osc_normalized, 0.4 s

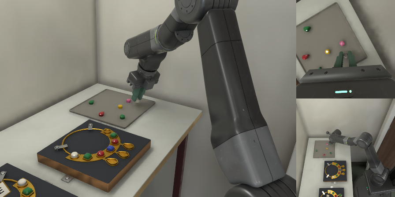R 512 -464 840, 32 -19 -93, -51 -86 0, 16. Base. Camera 150 451 1286, 30 -86 -42, -94 -35 5

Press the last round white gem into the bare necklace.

[-0.010, 0.365, 0.199, 0.000, 0.000, 0.000, 1.00, 0.000, 0.000, 0.000]
